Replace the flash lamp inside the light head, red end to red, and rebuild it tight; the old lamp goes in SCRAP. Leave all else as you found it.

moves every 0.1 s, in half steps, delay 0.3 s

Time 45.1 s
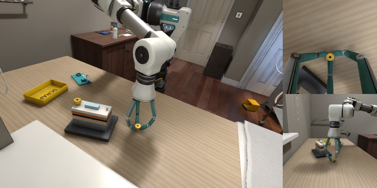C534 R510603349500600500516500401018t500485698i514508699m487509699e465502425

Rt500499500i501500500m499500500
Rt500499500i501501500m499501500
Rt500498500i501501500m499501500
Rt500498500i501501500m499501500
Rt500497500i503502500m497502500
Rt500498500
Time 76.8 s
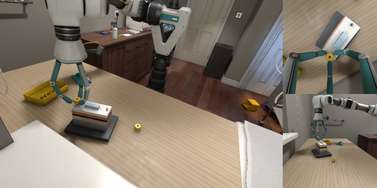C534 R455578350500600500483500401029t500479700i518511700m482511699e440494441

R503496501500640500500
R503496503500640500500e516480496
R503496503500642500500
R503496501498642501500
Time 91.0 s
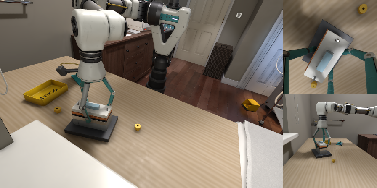C534 R468592351500600500515500599062t500454699i527519698m472519698e440509439

R503450501
R503442501
R503432501
R501430502e503472503
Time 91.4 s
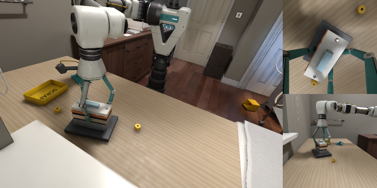C534 R469589351500600501515499599062t500454699i527519698m472519698e440508439

R501432502e505470502
R503442501e505476502
R503456501e506482500
R503470503
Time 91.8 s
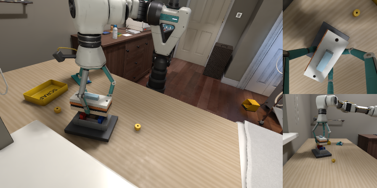C534 R468580351500600500515499599062t500454699i527519698m472519698e440504439

hold
R503488503i499480497m500480498
hold
R503492501498500501500
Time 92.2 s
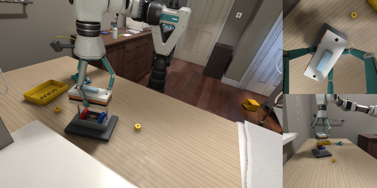C534 R468574351500600500515500599062t500454699i527518698m472518698e440500439

hold
R503492503
hold
hold
R506490508
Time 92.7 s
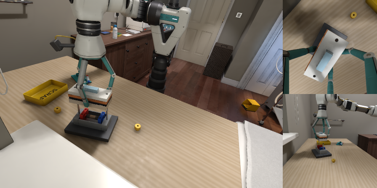C534 R468574351500600500515500599062t500454699i527518698m472518699e440500440

R508490514
R514488529
R521486543
R528486562
R535488577e461488541
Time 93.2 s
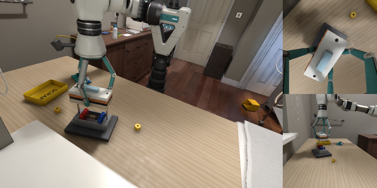C534 R469574352500600500515500599062t500454699i527518698m472518699e440500440

R539494588e457492547
R542504595e456496549
R543516597e459504546
R542530593e463506542
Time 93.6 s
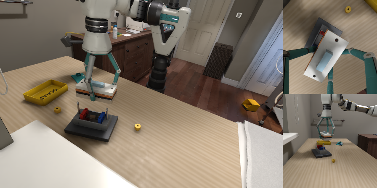C534 R472573360500600500515500599062t500454699i527518698m472518699e434499445

R538544584
R534558575
R528572562
R525582548
